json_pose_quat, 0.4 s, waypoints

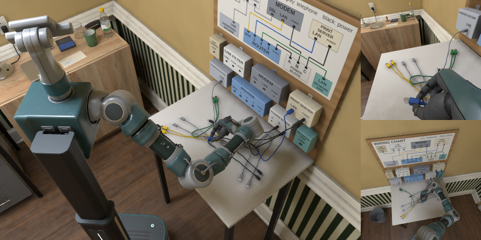R 243 -467 94, -22 61 -76, 97 23 -10, 1, tips 15 35 123, 16 58 125, 7 45 63, -10 43 56, -22 42 51. Base. Camera -626 -485 1248, 64 11 -76, 8 -99 -8
{"arm": {"position": [0.243, -0.467, 0.094], "rotation": [0.298, -0.595, -0.725, -0.177], "gripper": 0.001, "thumb": [0.015, 0.035, 0.123], "index": [0.016, 0.058, 0.125], "middle": [0.007, 0.045, 0.063], "ring": [-0.010, 0.043, 0.056], "little": [-0.022, 0.042, 0.051]}, "base": [0.000, 0.000, 0.000]}

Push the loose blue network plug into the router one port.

{"arm": {"position": [0.261, -0.472, 0.115], "rotation": [0.298, -0.709, -0.621, -0.155], "gripper": 0.000, "thumb": [0.016, 0.043, 0.121], "index": [0.017, 0.050, 0.123], "little": [-0.021, 0.042, 0.051]}}
